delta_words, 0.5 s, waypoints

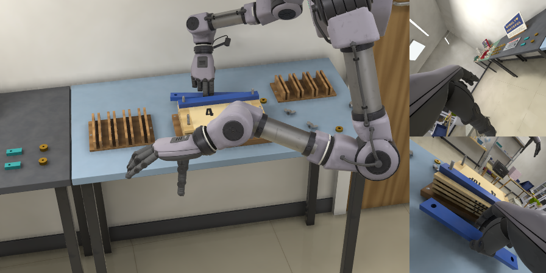R -22 1219 1912, 0 100 1, -2 1 -100, 22, tips 14 28 124, 22 65 126, 5 65 125, -11 40 58, -27 38 54. L -133 954 1148, -41 89 -22, 90 36 -23, 96, tips 15 12 123, 26 -105 124, 5 -106 125, -16 -106 122, -40 -102 103. Base. Camera 1264, -2 59 81, 100 3 0

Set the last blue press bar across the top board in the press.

R left 2 up 7 near 1 tipaway 0 close 14t504533486i498481493m500482492r500501499l500502497 L right 0 B501500500
